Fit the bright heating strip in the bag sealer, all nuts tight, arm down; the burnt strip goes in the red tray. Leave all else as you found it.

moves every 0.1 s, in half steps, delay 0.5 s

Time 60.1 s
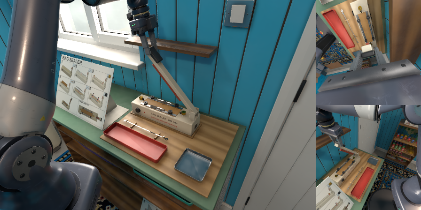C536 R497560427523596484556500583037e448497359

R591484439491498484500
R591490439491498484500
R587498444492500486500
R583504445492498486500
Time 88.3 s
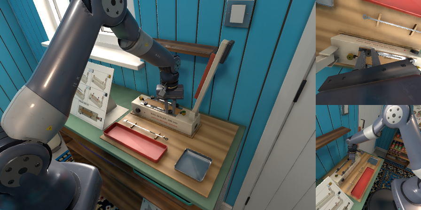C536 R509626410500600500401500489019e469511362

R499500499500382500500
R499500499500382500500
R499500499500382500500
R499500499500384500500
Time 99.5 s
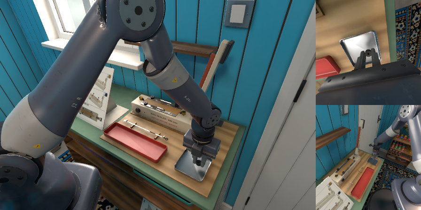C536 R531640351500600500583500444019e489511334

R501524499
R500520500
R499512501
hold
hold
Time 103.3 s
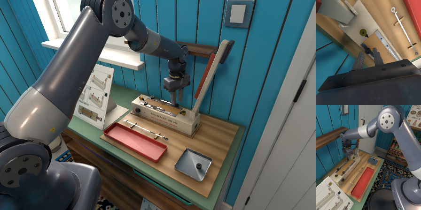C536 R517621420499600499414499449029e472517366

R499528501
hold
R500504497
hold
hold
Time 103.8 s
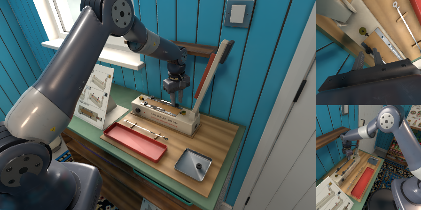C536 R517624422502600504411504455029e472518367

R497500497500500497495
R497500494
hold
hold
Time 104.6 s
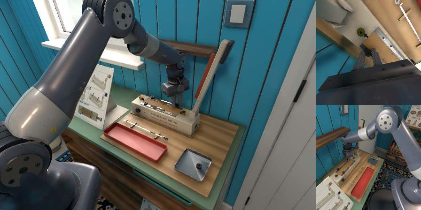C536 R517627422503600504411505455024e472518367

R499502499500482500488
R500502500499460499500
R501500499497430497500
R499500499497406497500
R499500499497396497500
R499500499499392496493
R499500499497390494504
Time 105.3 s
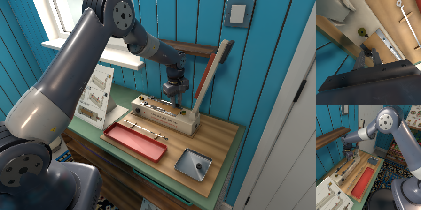C536 R517627422503600504418505443018e472518367

R499500499497390494500
R499500499499392496500
R497500497499394496500
R497500497497394494500
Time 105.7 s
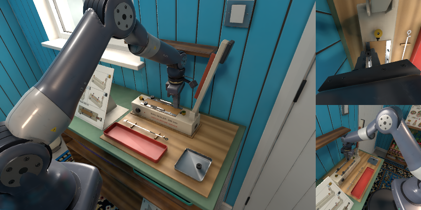C536 R517627422502600504481504402018e472518367

R497500497496390496500
R497500497496392496500
R499500496497392494500
R499500496497392494500
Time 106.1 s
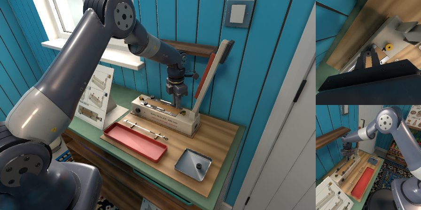C536 R517627422502600504559502419018e472518367

R499500496496392493500
R499500496496392493500
R500500497497390494500
R500500497497390494500
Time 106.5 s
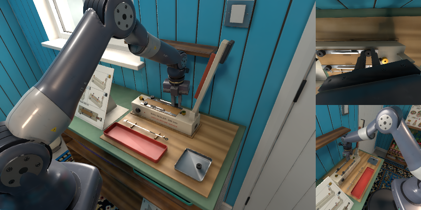C536 R517627422502600504599499489018e472518367

R500500497497392494500
R500500497497392494500
R500500497497392494500
R500500497499392493500
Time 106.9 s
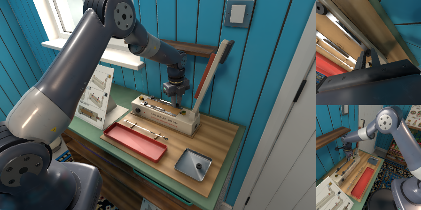C536 R517627422501600504575496566018e472519367

R500500497499400493500
R500500497499438496500
R500502497499478499500
hold
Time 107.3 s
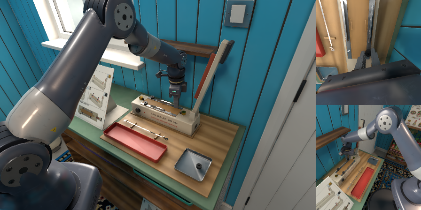C536 R517627422501600503503497600018e472519367

hold
R500502497500518500510
R500502497501542501506
R499500499503570503500
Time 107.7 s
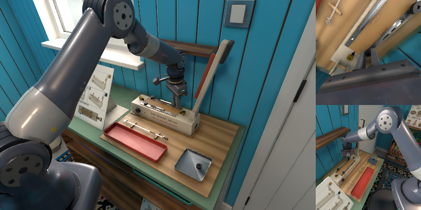C536 R517627422503600504455498589018e472518367

R499500499503596503500
R499500499501606504500
R499502499503608506500
R499502499504610504500
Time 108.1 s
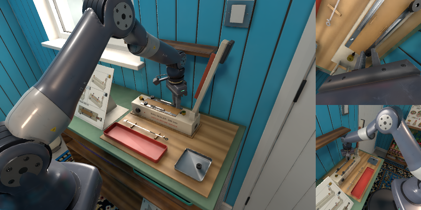C536 R517627422503600504469497595024e472518367

R499500499503608503500
R499500499503608503500
R500500500504608504500
R499500499503608506500
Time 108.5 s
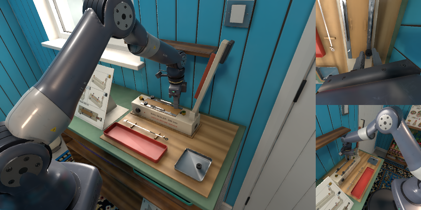C536 R517627422502600503543496590024e472518367

R499502499503608506500
R499502499503608503500
R500500497503608503500
R499500499504608504500
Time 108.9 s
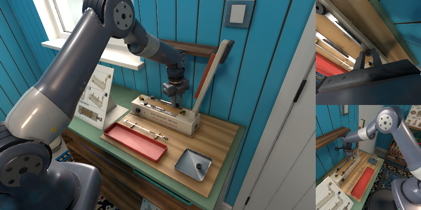C536 R517627422503600504596496528024e472518367

R499502499504608504500
R499502499503610506500
R499500499503608506500
R500500497503606503500
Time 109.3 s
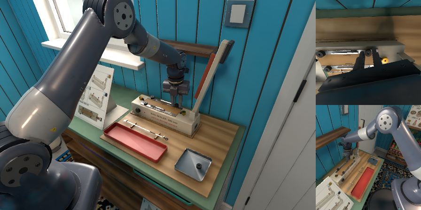C536 R517626422503600504586500449024e472518367

R500500497503608503500
R499502499504608504500
R500502500504608504500
R499500499504606504500
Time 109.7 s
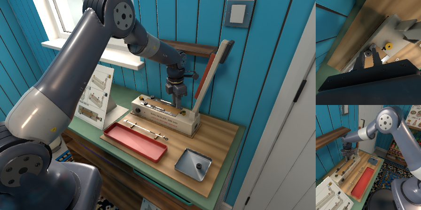C536 R517627422502600504520503402024e472518367

R499500499501598504500
R499500499500562503500
R499502499
hold
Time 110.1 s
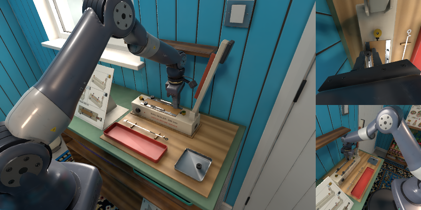C536 R517627422503600504441505419024e472518367

R499500499501500499500
hold
hold
R500502500500482500492
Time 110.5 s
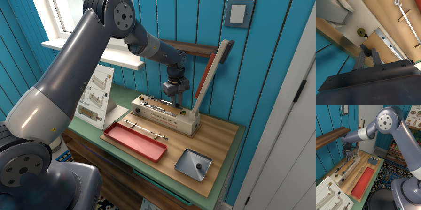C536 R517627422502600503410504456024e472518367

R501502499499460499500
R500502497497430497500
R500502497497404497500
R500502497497392497500
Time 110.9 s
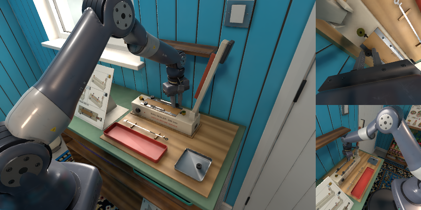C536 R517626422503600504410504456024e472518367

R500502497497392494500
R500502497497392494500
R500502497497392494500
R500502497496392496500
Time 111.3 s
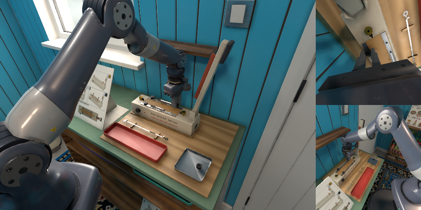C536 R517626422502600504443504418018e472518367

R500502497496390496500
R500502497496392496500
R500502497496392496500
R500502497497394494500
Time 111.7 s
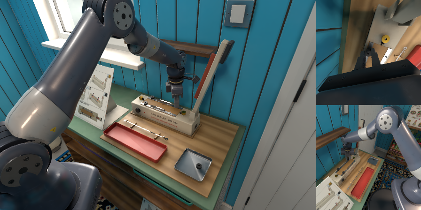C536 R517626422503600504522503402018e472518367

R500502497497392494500
R500502497496390496500
R500502497496392496500
R500502497497392494500
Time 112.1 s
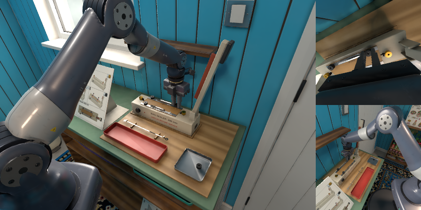C536 R517626422502600504587500451018e472518367

R500502497497394494500
R500502497497392494500
R499502499497392494500
R499502499497392494500
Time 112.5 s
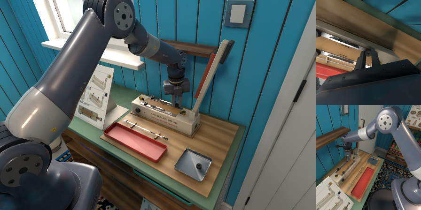C536 R517626422502600504595497531018e472518367

R499502499497392494500
R500502497497390494500
R500502497499400496500
R500502497499438499500
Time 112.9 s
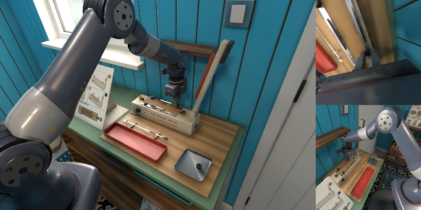C536 R517626422502600504542496591018e472518367

hold
hold
hold
R500502497500518500506
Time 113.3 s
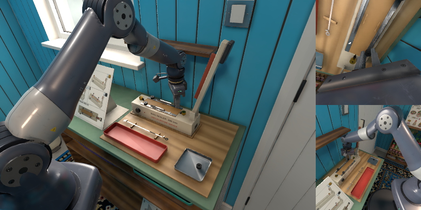C536 R517626422503600504464497593018e472518367

R500502497501540501500
R499502499501570501500
R499500499503596503500
R499500499504604504500
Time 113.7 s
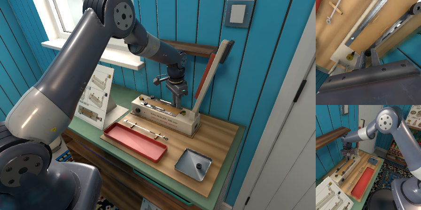C536 R517626422502600504455498590018e472518367

R499500499504606504500
R499500499501608504500
R500500500501608504500
R500502500504608504500
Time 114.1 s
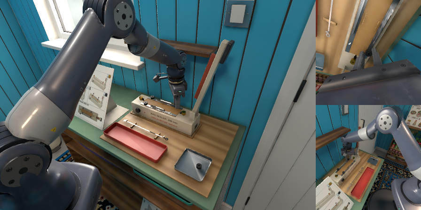C536 R517627422503600504505496600024e472518367

R499502499504608504500
R499500499501608504500
R499500499501608504500
R499502499504608504500
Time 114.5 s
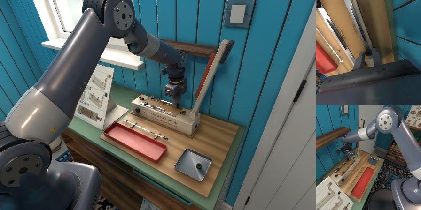C536 R517626422503600503576496565024e472518367

R499500499504608504500
R499500499503606503500
R499500499503608503500
R499502499504610504500
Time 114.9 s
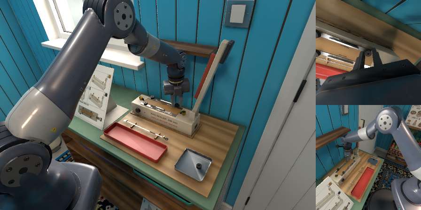C536 R517626422502600503599498488024e472519367

R500502497504610504500
R500502497503608506500
R499500499503608506500
R499500499503606503500
